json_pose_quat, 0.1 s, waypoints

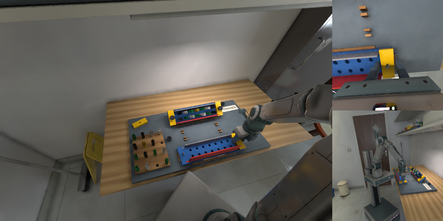R 462 98 58, 0 0 -100, 80 -60 0, 45. Base. Head 40 50. Camera -18 200 671, 49 41 -77, 64 -77 0
{"arm": {"position": [0.462, 0.098, 0.058], "rotation": [0.002, 0.893, 0.450, -0.002], "gripper": 0.045}, "base": [0.000, 0.000, 0.000], "head": [0.699, 0.877]}

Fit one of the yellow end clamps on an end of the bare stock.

{"arm": {"position": [0.462, 0.099, 0.058], "rotation": [0.002, 0.891, 0.453, -0.001], "gripper": 0.042}, "base": [0.000, 0.000, -0.001], "head": [0.696, 0.877]}
